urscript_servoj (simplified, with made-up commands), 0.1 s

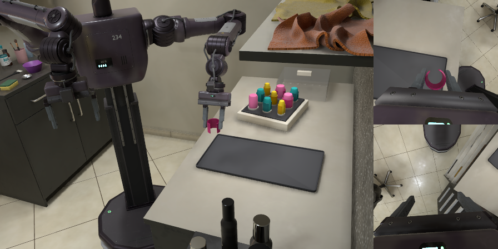R joints 136 17 -128 82 -75 45 146, 539 -133 328, 0 0 -100, 0 100 0, 110. L joints 56 88 -58 125 -66 -2 -89, 433 309 154, 32 -22 -92, -57 -82 0, 47. Torso joints 768. Base. Camera 1476 4 780, -85 17 -49, 24 97 -9
right: servoj([2.3669, 0.2980, -2.2398, 1.4392, -1.3147, 0.7912, 2.5533])
right: rq_move(0)
left: servoj([0.9740, 1.5421, -1.0075, 2.1764, -1.1456, -0.0436, -1.5605])
left: rq_move(147)
set_torso([0.768])
set_base([0.000, 0.000, 0.0000])

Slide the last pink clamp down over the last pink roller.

left: servoj([0.9692, 1.6167, -1.0034, 2.2335, -1.1259, -0.0625, -1.4314])
left: rq_move(155)
